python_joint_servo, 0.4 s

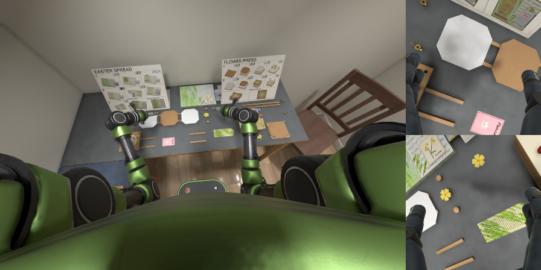R joints 4 -7 118 42 -67 104, 546 -173 142, 49 2 -87, -41 -88 -25, 126, tips 0 -75 146, 12 74 147, -12 74 147. L joints 21 0 111 45 -84 85, 558 309 132, 47 9 -88, 33 -94 8, 126, tips 0 75 145, 12 -74 147, -12 -74 147. Torso joints 668. Base. Camera 92 -5 851, 41 -4 -91, -9 -100 0
right.servo_j([0.061, -0.121, 2.053, 0.737, -1.174, 1.819])
right.gripper.move(0.126)
right.move_thumb(0.000, -0.075, 0.146)
right.move_index(0.012, 0.074, 0.147)
right.move_middle(-0.012, 0.074, 0.147)
left.servo_j([0.368, 0.007, 1.931, 0.787, -1.475, 1.491])
left.gripper.move(0.126)
left.move_thumb(0.000, 0.075, 0.145)
left.move_index(0.012, -0.074, 0.147)
left.move_middle(-0.012, -0.074, 0.147)
torso.move(0.668)
base.move(0.000, 0.000, 0.000)

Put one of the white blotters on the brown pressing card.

right.servo_j([-0.180, 0.025, 1.888, 0.768, -1.213, 1.722])
right.move_middle(-0.012, 0.073, 0.147)
left.servo_j([0.369, 0.007, 1.931, 0.788, -1.475, 1.491])
